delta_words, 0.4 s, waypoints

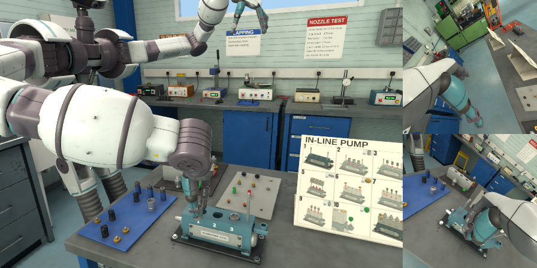R -21 391 556, -1 100 0, 23 0 97, 18, tips 21 36 153, 34 74 155, 9 75 154. L 217 -99 1191, -1 100 0, -99 -1 10, 119, tips 21 14 152, 30 -130 154, 6 -130 154. Base. Camera 540, -1 32 95, 100 3 0

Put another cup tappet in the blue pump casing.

R right 54 down 5 away 37 cw 8 tipright 1 close 15t502512497i499494498m500495498 L down 1 tipaway 0 B500500500
